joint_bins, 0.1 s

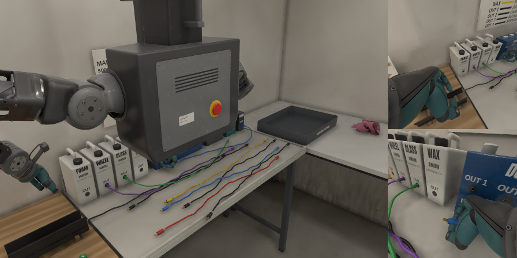R joints 49 59 -102 84 -1 4 102, 456 -276 28, -10 41 -91, 97 24 0, 0, tips 20 37 105, 18 60 107, 6 44 66, -10 41 59. L joints 1 111 -46 140 42 -12 79, 301 286 257, -20 -41 -89, -98 10 17, 10, tips 17 -29 106, 18 -65 108, 7 -44 74, -10 -40 66. Torso joints 546. Base. Camera -588 479 789, 68 -62 -39, -69 -73 -3

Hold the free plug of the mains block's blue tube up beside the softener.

123 141 137 139 134 133 130 0 128 126 129 128 130 129 128 128 127 128 129 127 128 128 128 128 128 128 128 26 128 128 128 128 128 128 128 128 128 128 128 128 128 128 128 128
